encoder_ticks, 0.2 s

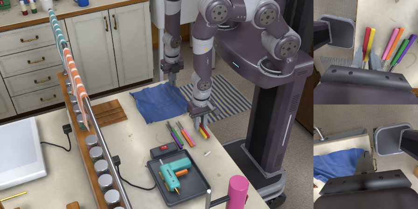R joints -5 20 55 103 -9 2 -77, 326 -168 822, 1 0 -100, -100 -2 -1, 2. L joints -9 37 29 116 1 -1 -82, 340 146 822, 0 0 -100, 100 1 0, 21. Torso joints 733. Base. Camera 823 1033 1780, -25 -72 -64, -93 36 -4
1994,2274,2669,3220,1948,2069,1168,2,1949,2466,2376,3364,2063,2036,1115,21,733,0,0,2048

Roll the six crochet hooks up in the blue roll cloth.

1994,2276,2667,3221,1948,2069,1167,3,1964,2480,2356,3345,2054,2061,1110,18,733,0,0,2048
